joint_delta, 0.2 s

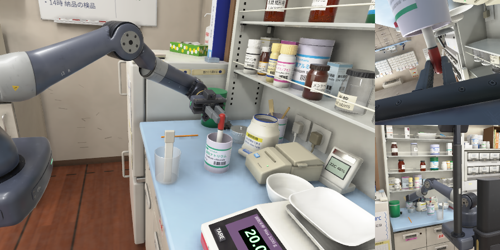R joints -28 79 36 -71 105 -61, 654 88 167, 11 -98 -17, 99 11 0, 18. Torso joints 538. Camera 355 -556 425, 27 89 -38, 96 -26 6

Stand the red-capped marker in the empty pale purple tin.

R500532485505493517482
